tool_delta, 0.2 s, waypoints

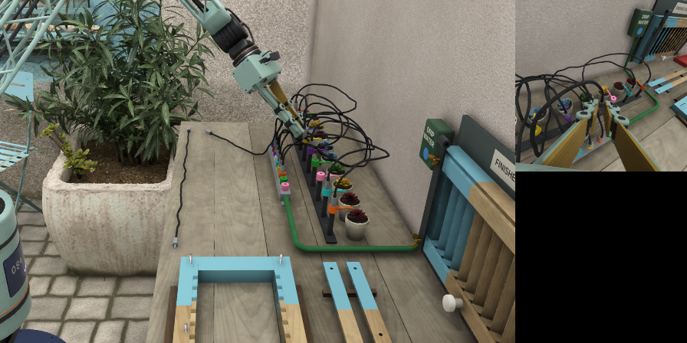R 145 562 1401, 63 69 -37, -48 -3 -88, 14. Base. Camera 756, 2 45 89, 100 -5 0

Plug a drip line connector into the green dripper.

R488486542515498492486 B500500500
